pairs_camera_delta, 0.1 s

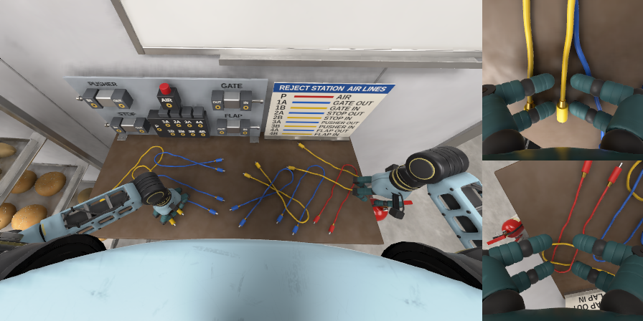R 391 112 557, 0 47 88, -95 -28 15, 20, tips 19 -18 109, 19 18 109, -19 18 109, -19 -18 109. L -246 179 679, 0 47 88, 60 -70 38, 15, tips 19 15 109, 19 -16 109, -19 -16 108, -19 16 109. Base. Head 1 62. Camera 676, 0 -47 -88

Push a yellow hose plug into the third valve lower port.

R: position x=+0 y=+0 z=+0 grip=+1 thumb thumb_x=+0 thumb_y=-1 thumb_z=-1 index index_x=+0 index_y=+0 index_z=+0 middle middle_x=+0 middle_y=+0 middle_z=+0 ring ring_x=+0 ring_y=+0 ring_z=+0 | L: position x=+0 y=+2 z=+1 rotation rx=+0.0 ry=+0.0 rz=-0.1 grip=-8 thumb thumb_x=+0 thumb_y=-5 thumb_z=+0 index index_x=+0 index_y=+5 index_z=+0 middle middle_x=+0 middle_y=+4 middle_z=+1 ring ring_x=+0 ring_y=-5 ring_z=+0 | base forward=+0 left=+0 turn_left=+0.0
